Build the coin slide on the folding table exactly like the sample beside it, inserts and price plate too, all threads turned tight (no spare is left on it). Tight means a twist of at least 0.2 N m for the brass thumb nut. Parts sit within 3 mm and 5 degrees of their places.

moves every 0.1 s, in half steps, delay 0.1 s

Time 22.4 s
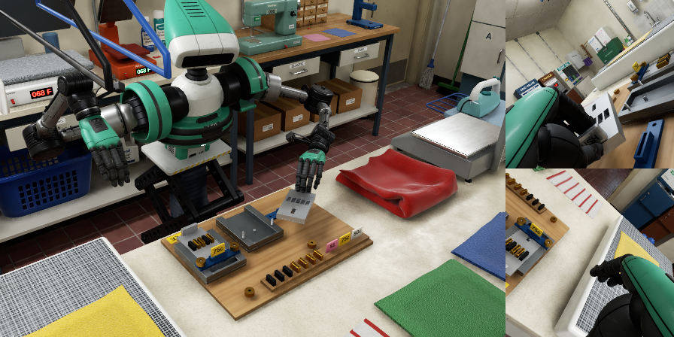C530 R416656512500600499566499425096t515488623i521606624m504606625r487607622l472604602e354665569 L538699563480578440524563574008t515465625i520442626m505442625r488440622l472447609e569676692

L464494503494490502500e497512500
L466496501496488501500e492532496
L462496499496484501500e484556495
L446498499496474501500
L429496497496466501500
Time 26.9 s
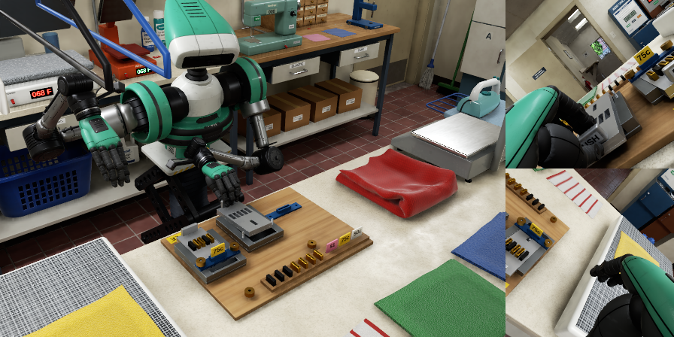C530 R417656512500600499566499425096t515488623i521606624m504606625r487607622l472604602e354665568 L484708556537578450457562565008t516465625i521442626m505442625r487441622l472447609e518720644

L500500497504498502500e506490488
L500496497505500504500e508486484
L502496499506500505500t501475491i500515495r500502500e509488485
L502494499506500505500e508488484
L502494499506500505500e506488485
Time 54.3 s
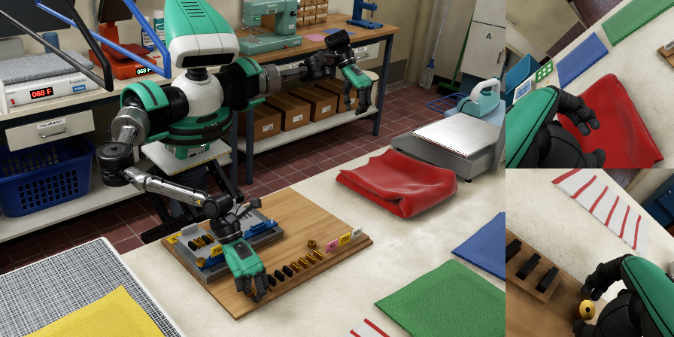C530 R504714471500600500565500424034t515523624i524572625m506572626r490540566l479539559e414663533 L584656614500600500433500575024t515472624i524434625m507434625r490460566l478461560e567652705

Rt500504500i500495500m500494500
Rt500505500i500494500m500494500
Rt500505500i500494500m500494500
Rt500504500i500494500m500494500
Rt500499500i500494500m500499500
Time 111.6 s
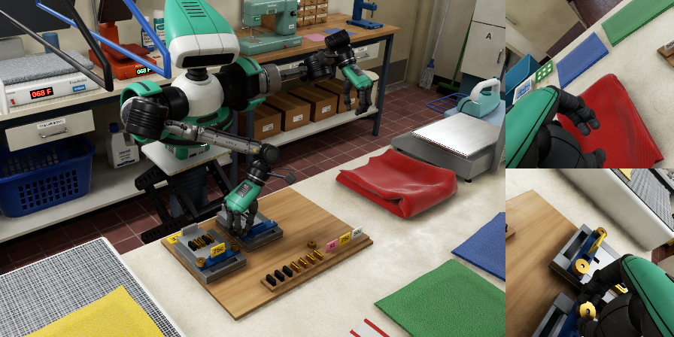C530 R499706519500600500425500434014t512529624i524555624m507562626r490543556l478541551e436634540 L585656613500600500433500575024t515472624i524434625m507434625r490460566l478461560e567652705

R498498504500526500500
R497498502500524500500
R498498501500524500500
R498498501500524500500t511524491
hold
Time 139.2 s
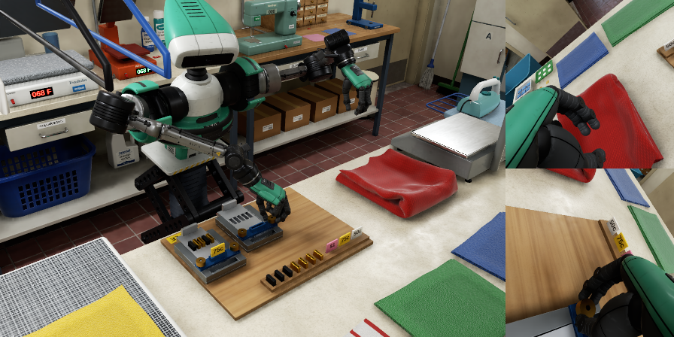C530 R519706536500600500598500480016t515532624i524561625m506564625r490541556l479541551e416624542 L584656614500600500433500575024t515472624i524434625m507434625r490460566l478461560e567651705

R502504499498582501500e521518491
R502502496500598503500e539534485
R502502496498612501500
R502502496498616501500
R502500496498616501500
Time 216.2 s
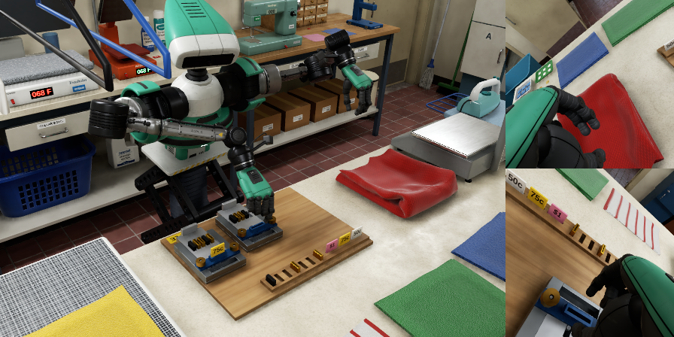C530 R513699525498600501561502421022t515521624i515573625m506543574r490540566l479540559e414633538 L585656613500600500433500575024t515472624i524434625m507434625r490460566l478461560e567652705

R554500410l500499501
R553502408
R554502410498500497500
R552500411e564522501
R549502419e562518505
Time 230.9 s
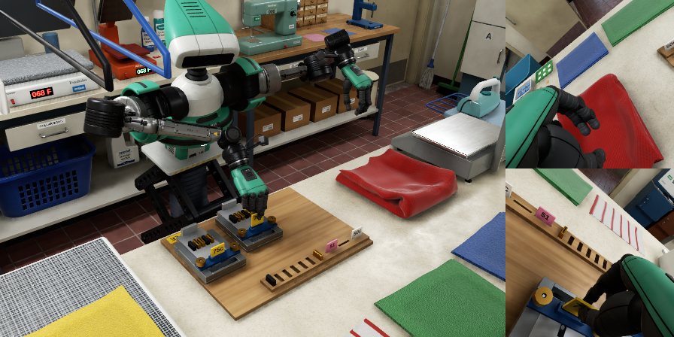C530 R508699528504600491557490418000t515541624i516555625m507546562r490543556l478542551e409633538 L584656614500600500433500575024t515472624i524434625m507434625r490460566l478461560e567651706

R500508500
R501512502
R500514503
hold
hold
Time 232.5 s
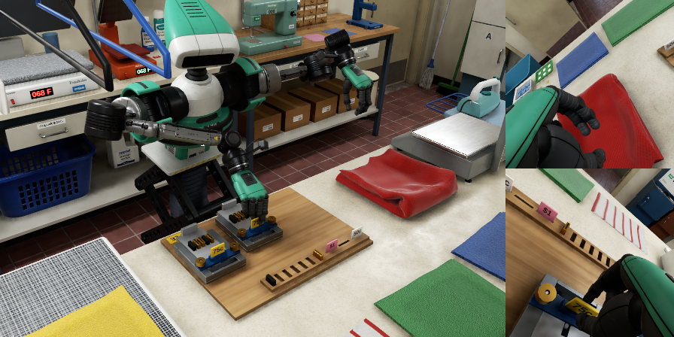C530 R508702528504600491557490418007t515531624i515563626m507544566r490542559l478541554e409634538 L584656614500600500433500575024t515472624i524434625m507434625r490460566l478461560e567651706

Rm499500505r500499507
Rm500500503l500500502
R500496500m500500502r500499503l500500502
R500476500m500500502r500500501
R497454500m500500502
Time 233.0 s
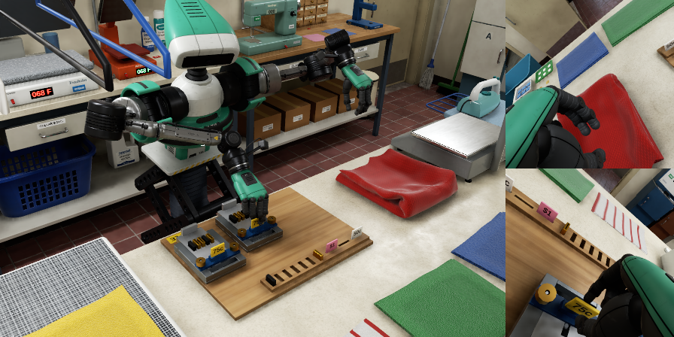C530 R508700528504600491557490418008t515531624i515563626m506543572r490540566l478540559e409633538 L585656613500600500433500575024t515472624i524434625m507434625r490460566l478461560e567651706

R487436493m500500502e476480511
R472432484m500500502e460484514
R449438467501498502500e434500513
R427450455504496502500e414522514
R414456445504496502500e407534517
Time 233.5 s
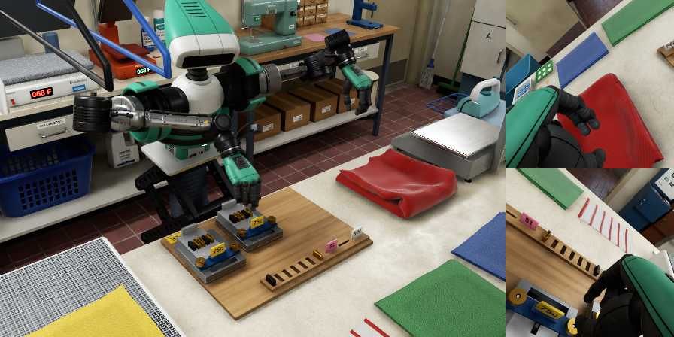C530 R499685522503600492558491419008t515531624i515563626m506543574r490540566l478540559e396632541 L585656614500600500433500575024t515472624i524434625m507434625r490460566l478461560e567651706

R409462444504496502500e412542520
R409460442504494502500
R409460442
R409460442504496502500
R409460442504496502500
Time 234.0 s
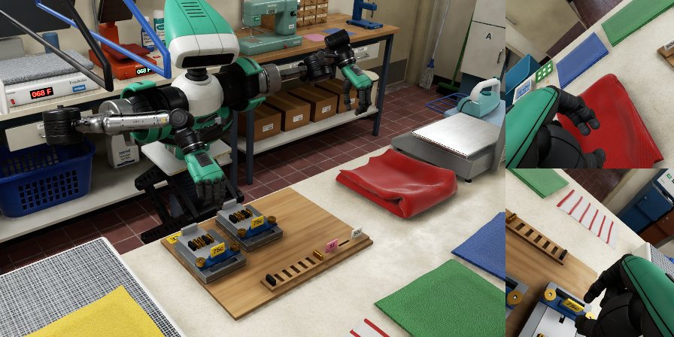C530 R476675507503600495561494421008t515531624i515563626m506543574r490540566l478540559e376644547 L584656614500600500433500575024t515472624i524434625m507434625r490460566l478461560e567651706

R409458442502494503500
R409458442502494503500
R409460442
R411460440504496502500
R412460442504496502500
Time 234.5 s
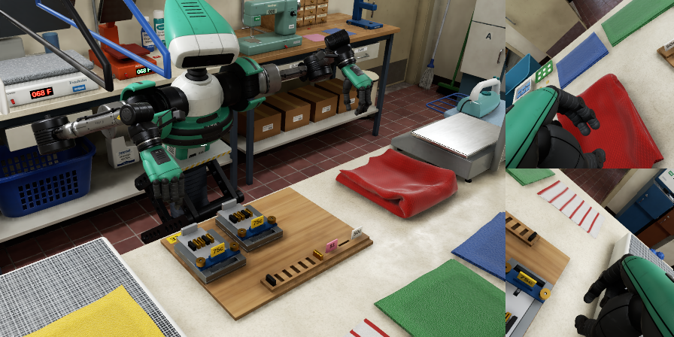C530 R452664492501600498564497423008t515531624i515563626m506543574r490540566l478540559e369652551 L584656614500600500433500575024t515472624i524434625m507434625r490460566l478461560e567651706

R414462445502496503500
R429468454501496502500
R446476466
R466484479501498502500
R478490484
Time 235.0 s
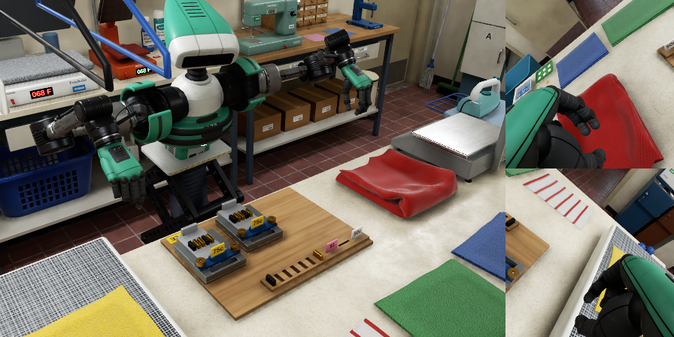C530 R436657481501600500566499425008t515531624i515563626m506543574r490540566l478540559e368652551 L584656614500600500433500575024t515472624i524434625m507434625r490460566l478461560e567651706

R489494493
hold
R500498500
hold
hold
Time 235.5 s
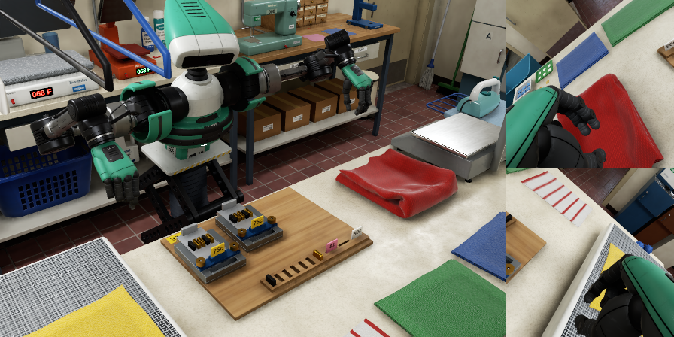C530 R434656480500600500567500425008t515531624i515563626m506543574r490540566l478540559e369651551 L584656614500600500433500575024t515472624i524434625m507434625r490460566l478461560e567651706

hold
hold
hold
hold
hold
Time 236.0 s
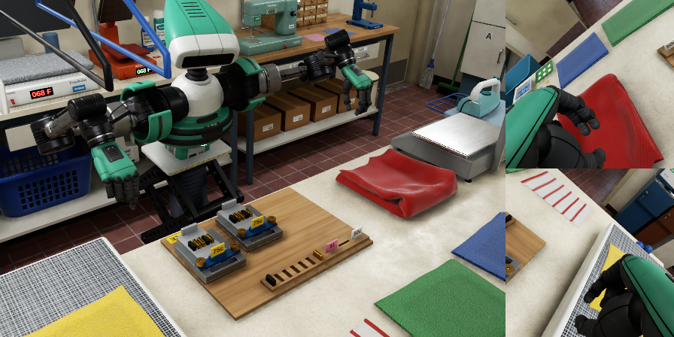C530 R435656480500600500567500425008t515531624i515563626m506543574r490540566l478540559e369651551 L584656614500600500433500575024t515472624i524434625m507434625r490460566l478461560e567651706

done
